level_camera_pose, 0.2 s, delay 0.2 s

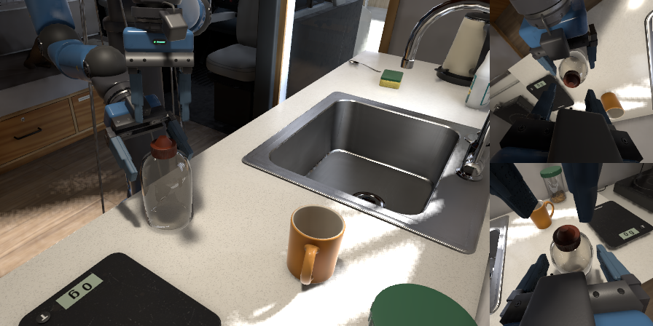R -132 360 555, 54 50 -68, -79 0 -62, 94. L -119 262 544, 0 99 -17, 97 4 24, 58. Camera 1383, 2 54 84, 100 -4 0
R467590389554550432421500438094 L470566386500599483597504524058

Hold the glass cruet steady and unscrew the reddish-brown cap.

R470593385554550432422500438070 L470571385500600495597501525052
